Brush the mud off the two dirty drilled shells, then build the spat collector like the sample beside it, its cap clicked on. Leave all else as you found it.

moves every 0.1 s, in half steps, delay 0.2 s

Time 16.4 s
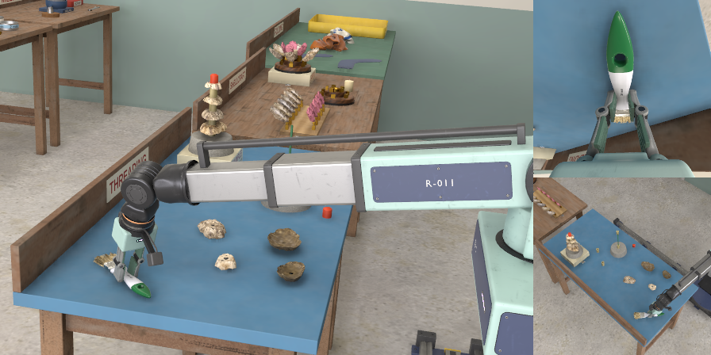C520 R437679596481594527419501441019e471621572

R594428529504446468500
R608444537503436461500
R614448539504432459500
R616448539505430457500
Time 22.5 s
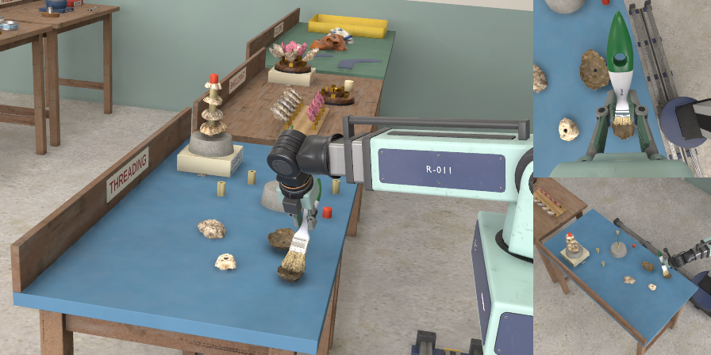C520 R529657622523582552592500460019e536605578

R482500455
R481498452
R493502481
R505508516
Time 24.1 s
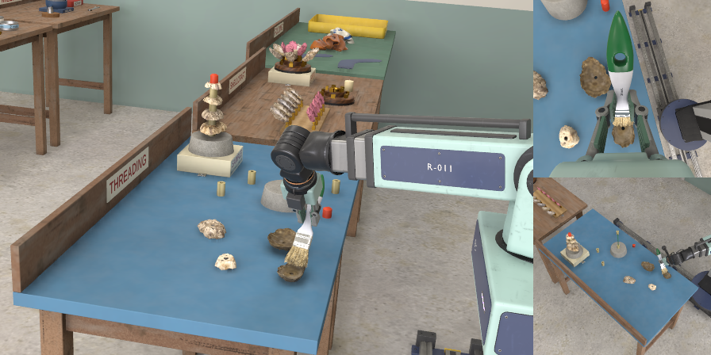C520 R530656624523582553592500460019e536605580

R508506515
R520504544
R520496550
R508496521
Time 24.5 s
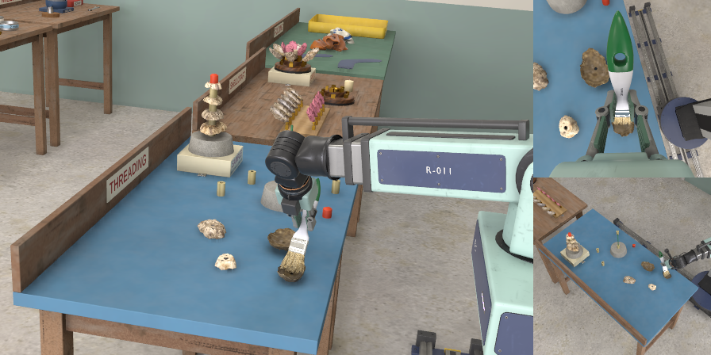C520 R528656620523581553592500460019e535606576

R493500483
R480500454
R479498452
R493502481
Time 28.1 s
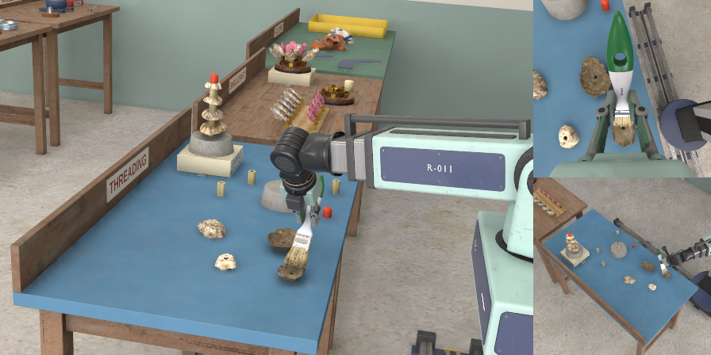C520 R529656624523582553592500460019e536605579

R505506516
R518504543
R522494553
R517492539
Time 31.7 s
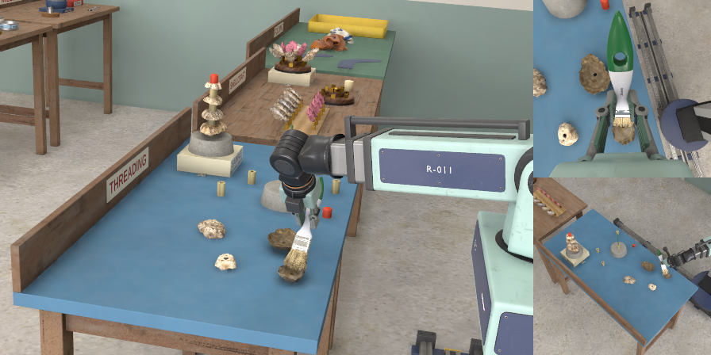C520 R530656624523581553592500460019e537606579

hold
hold
R493504481501500498500
R484506462
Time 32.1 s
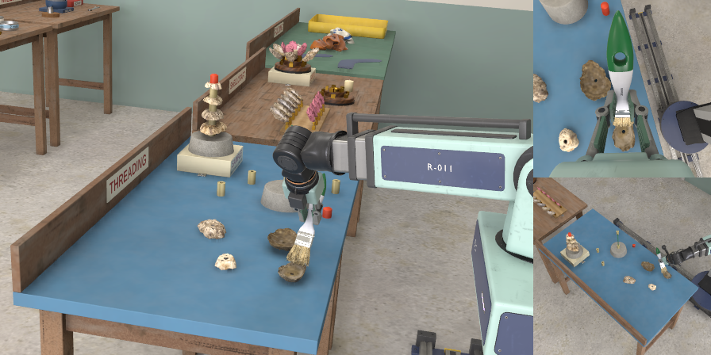C520 R531656627523581554592500460019e538605581

R478504447
R480498450
R493502481
R507506517
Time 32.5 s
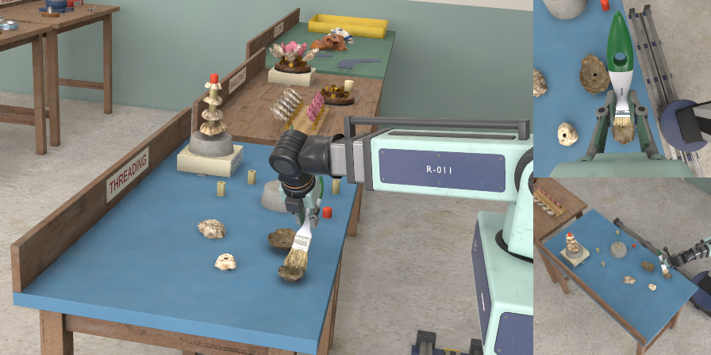C520 R529656621523581554592500461019e536606577

R520504546
R522496551
R509494519
R493500481502500501500
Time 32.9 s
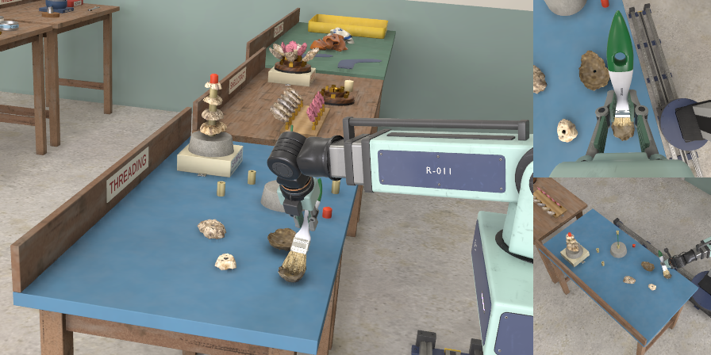C520 R530657623523581554592500460019e537606579

R480500454
R479498452
R493502481
R507508517
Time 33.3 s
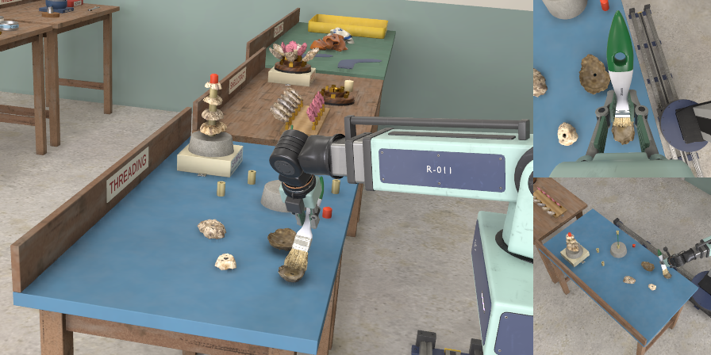C520 R529656621523581554592500460019e536606577

R518504543
R520496550
R509494519
R493500483
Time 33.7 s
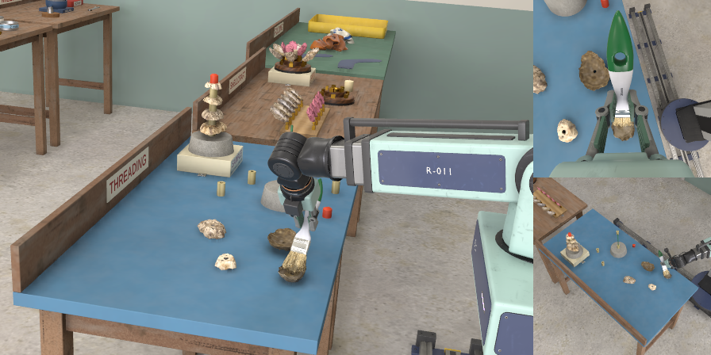C520 R529657622523581554592500460019e536606577

R480500454
R479498452
R493502481
R507506517
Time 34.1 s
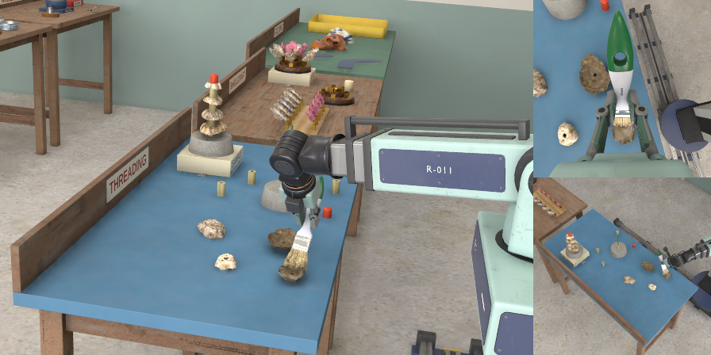C520 R529656621523581554592500460019e536606577

R518504543
R522496553
R517492539
R509494519
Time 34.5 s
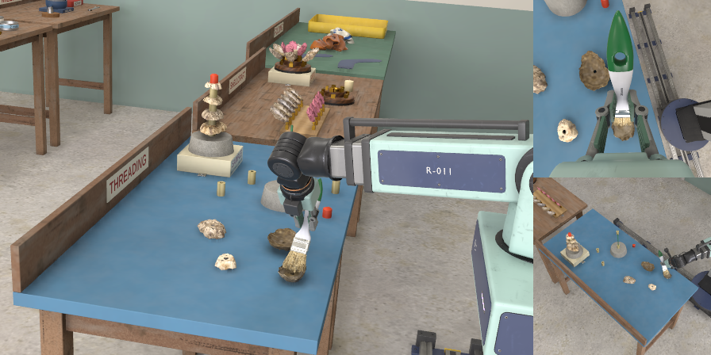C520 R530657623523581554592500460019e537606579

hold
hold
hold
hold
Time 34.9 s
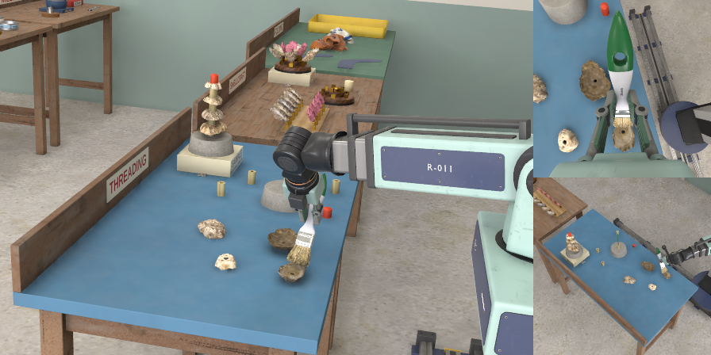C520 R531656626523581554592500460019e538605581

R491504481
R484506464
R478504449
R479498452
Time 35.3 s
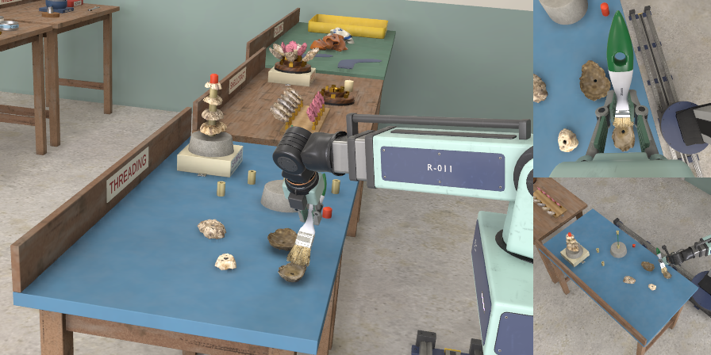C520 R531656626523581554592500460019e537605580

R493502481
R508506515
R520504544
R520496550
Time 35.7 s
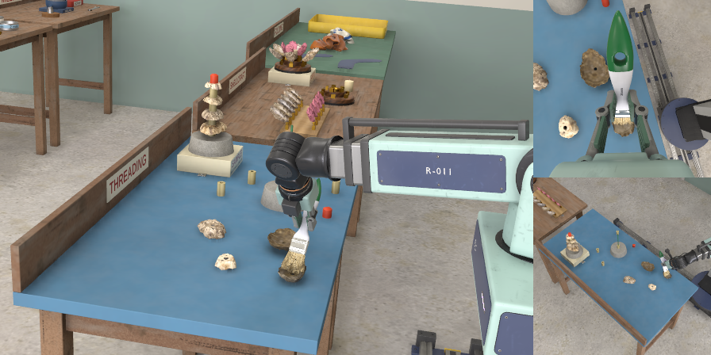C520 R528656618523581555592500460019e535606574

R509496519
R493500483
R480500454
R479498452
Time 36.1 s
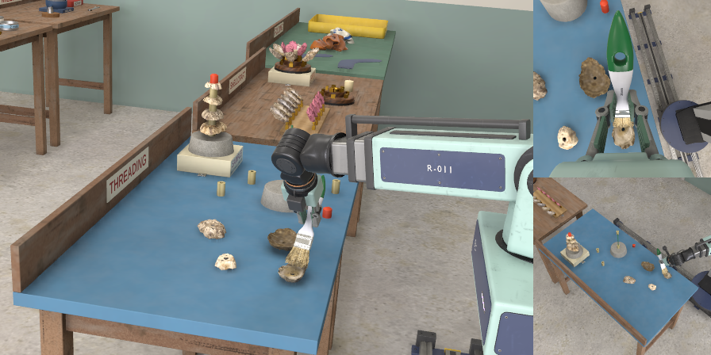C520 R531656625523581554592500460019e537606580

R491502481
R507506517
R520504546
R523494553
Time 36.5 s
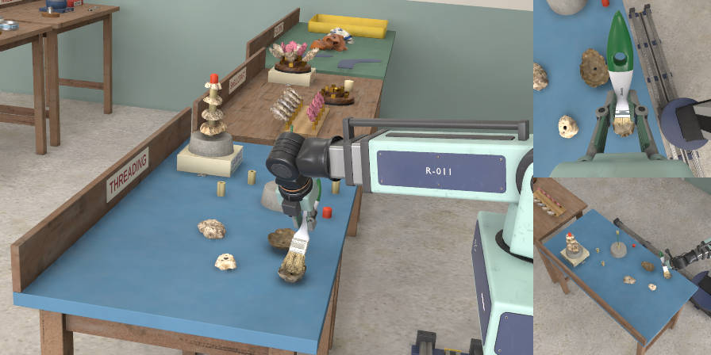C520 R528656618523581555592500460019e535606574

R516492538
R507494519
hold
hold
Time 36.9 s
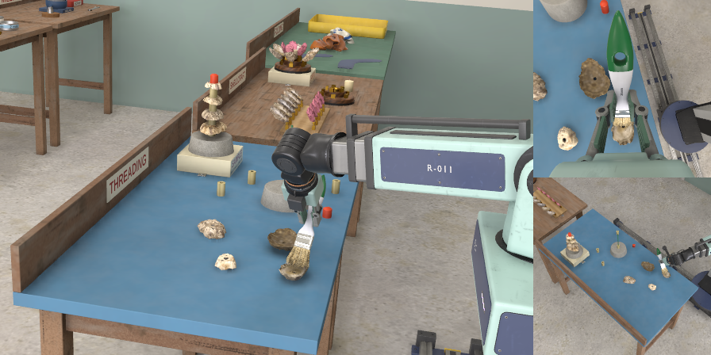C520 R531656626523581554592500460019e538605581

hold
hold
hold
hold
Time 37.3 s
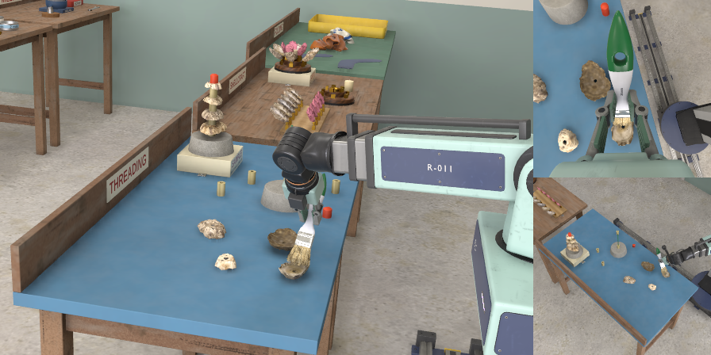C520 R531656627523581554592500460019e538605581

hold
hold
hold
hold
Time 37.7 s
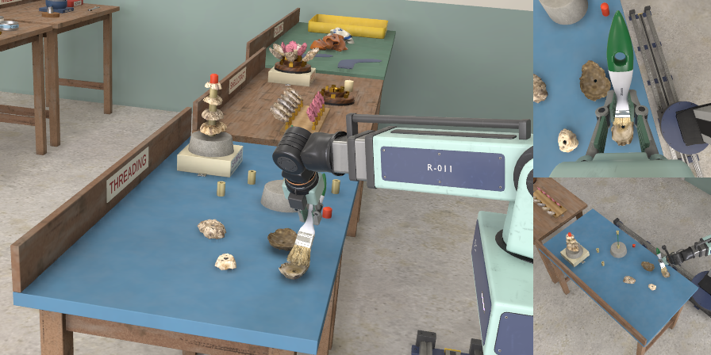C520 R531656627523581554592500460019e538605581

hold
hold
hold
R495466517500496500500
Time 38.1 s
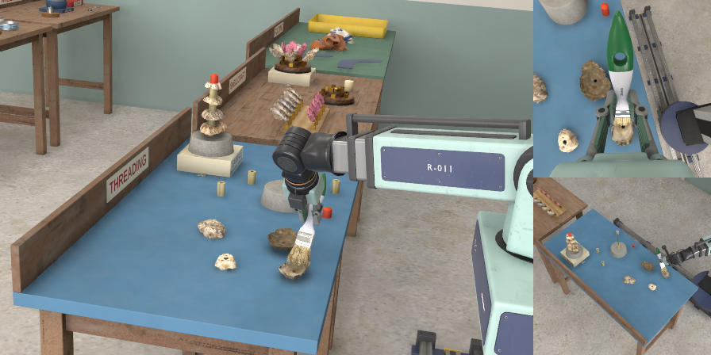C520 R531656627523581554592500460019e538605581

R486436538500490500500
R481424569500484500500
R477440595500478500500
R476466614502476499500
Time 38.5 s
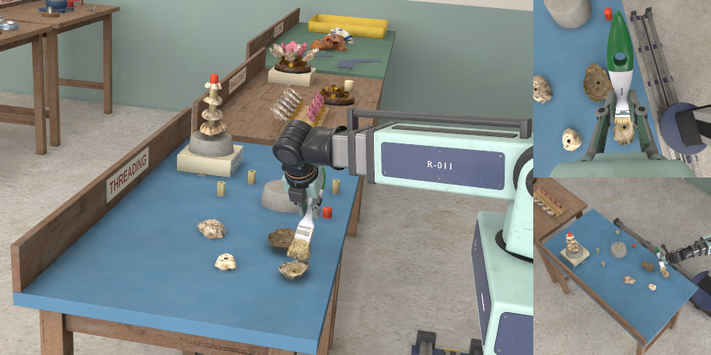C520 R530651629522581554593500463019e537601583

R473490622502474499500
R474512620502474501500
R476528614502474501500
R480534599500478500500
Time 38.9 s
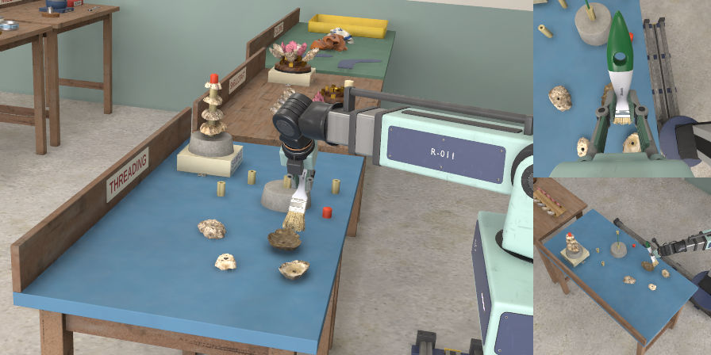C520 R526643647515581557597500476019e536595598

R485530577500482500500
R490520547
hold
hold
